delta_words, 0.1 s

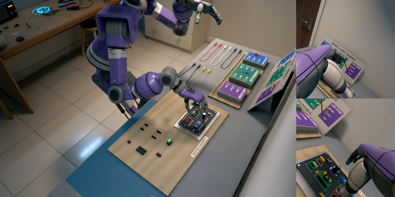R 202 773 715, 18 97 -16, 93 -22 -30, 43, tips 15 8 125, 15 87 126, 6 44 74, -10 40 66. L 286 500 1066, 11 48 -87, -99 0 -13, 96, tips 15 12 123, 21 -106 124, 4 -106 125, -13 -107 122. Base. Camera 864, -3 70 72, 100 4 0

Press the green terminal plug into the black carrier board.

R left 30 down 6 near 29 tipnear 7 ccw 14 tipright 1 close 15t500512500i500489500m500500500 L right 0 tipaway 0 B500500500
